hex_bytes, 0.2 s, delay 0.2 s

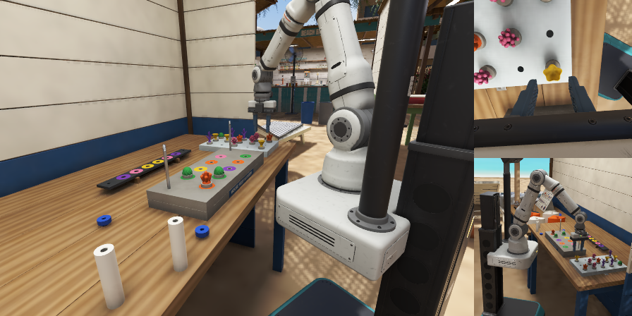R 103 200 1019, 0 100 0, 92 0 -40, 43. Base. Camera 314, -1 31 95, 100 2 0

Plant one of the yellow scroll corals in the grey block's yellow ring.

7FF8029648008008009BD800800800
